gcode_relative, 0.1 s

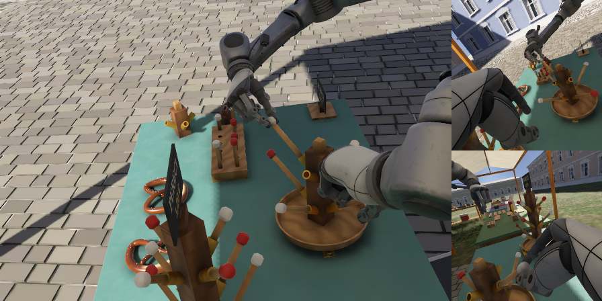R 571 -196 252, -39 68 -62, 75 63 21, 5, tips 16 37 134, 17 67 135, 7 48 68, -11 47 60. L 579 206 322, -8 -28 -96, -27 93 -25, 12, tips 15 -31 134, 16 -71 136, 7 -47 80, -11 -44 71. Base. Camera 835 669 772, -15 -83 -54, -96 26 -13

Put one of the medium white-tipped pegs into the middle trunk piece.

T1 G91 G1 X-0.7 Y1.0 Z-1.2 A0.0 B0.0 C0.0 S0.0
T2 G91 G1 X0.0 Y0.0 Z0.0 A0.0 B0.0 C0.0 S12.0
